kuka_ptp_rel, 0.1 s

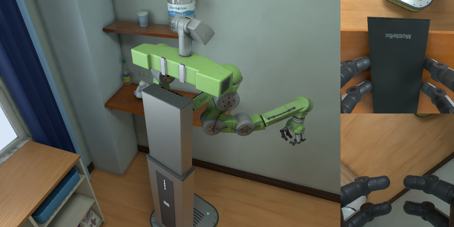R joints 44 -21 88 47 116 153 1, 370 -479 1084, 0 0 -100, 33 94 0, 15, tips 18 -16 130, 18 15 130, -18 15 130, -18 -15 131. L joints -22 -9 33 84 127 139 79, 430 58 935, 0 0 -100, -35 94 0, 67, tips 19 41 146, 18 -42 146, -18 -42 147, -18 40 147. Torso joints 843. Base. Camera -809 -676 2093, 58 54 -61, 66 -75 -4

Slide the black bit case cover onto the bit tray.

R: PTP_REL {A1 -0.02, A2 0.05, A3 -0.03, A4 -0.03, A5 -0.01, A6 0.00, A7 0.02}
L: PTP_REL {A1 0.05, A2 0.21, A3 -0.13, A4 -0.18, A5 0.12, A6 -0.16, A7 0.07}
L: GRIP(49.2)
L: SET_thumb({thumb_x 0.0, thumb_y -1.1, thumb_z 0.0})
L: SET_index({index_x 0.0, index_y 1.5, index_z -0.5})
L: SET_middle({middle_x 0.0, middle_y 1.4, middle_z -0.1})
L: SET_ring({ring_x 0.0, ring_y -1.5, ring_z -0.1})
